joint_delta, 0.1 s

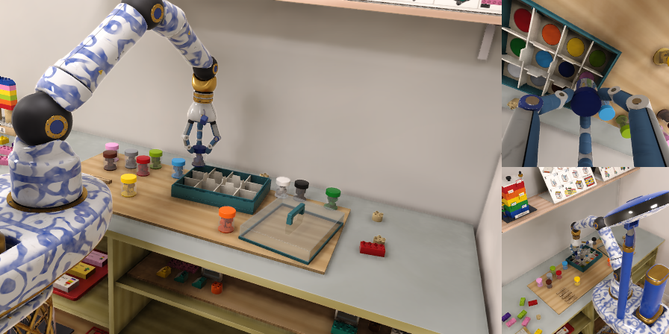R joints 17 43 11 84 -9 55 -95, 585 -96 149, -1 1 -100, -1 100 1, 39, tips 0 -27 146, 25 14 146, -23 13 146. Torso joints 577. Base. Camera -629 -697 625, 88 31 -36, 36 -93 10

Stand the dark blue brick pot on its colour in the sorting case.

R535522498459497517460485t500515494i480489491m519489491 B500500500
